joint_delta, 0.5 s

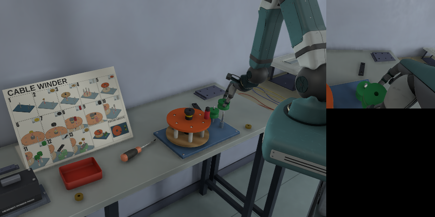R joints 41 33 143 -39 36, 396 -255 150, 37 14 -92, 36 -93 0, 30, tips 15 15 124, 15 76 126, 6 45 62. Torso joints 792. Base. Camera 41 937 787, 42 -76 -49, -86 -50 3

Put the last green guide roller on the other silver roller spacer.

R508531492475497485t501514499i501487498m500500500 B500500500
